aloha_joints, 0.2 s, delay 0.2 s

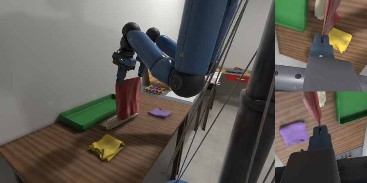R joints -25 -2 124 -7 -108 -68, 426 -84 283, 27 0 -96, 96 0 27, 2. L joints -21 -3 126 -5 -107 -72, 425 106 282, 27 -1 -96, -96 0 -27, 3. Torso joints 840. Base. Camera -2 626 456, 50 -80 -32, -84 -54 4
[-0.363, -0.059, 2.191, -0.096, -1.869, -1.248, 0.03, -0.431, -0.031, 2.163, -0.117, -1.877, -1.190, 0.02, 0.840, 0.000, 0.000, 0.000]

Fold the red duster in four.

[-0.352, -0.075, 2.118, -0.082, -1.811, -1.247, 0.02, -0.427, -0.043, 2.086, -0.106, -1.821, -1.183, 0.02, 0.840, 0.000, 0.000, 0.000]
